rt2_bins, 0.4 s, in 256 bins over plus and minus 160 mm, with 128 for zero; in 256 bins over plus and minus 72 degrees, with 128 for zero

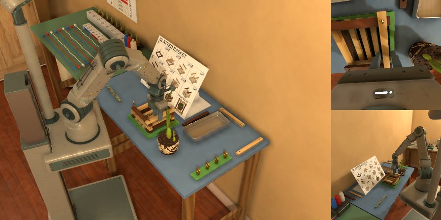R 432 -7 91, 0 1 -100, 29 -96 -1, 30. Base. Camera 55 -1263 1298, 24 71 -66, 94 -33 -2

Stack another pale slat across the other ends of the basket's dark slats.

0 129 128 141 128 128 128 185 128 128 128
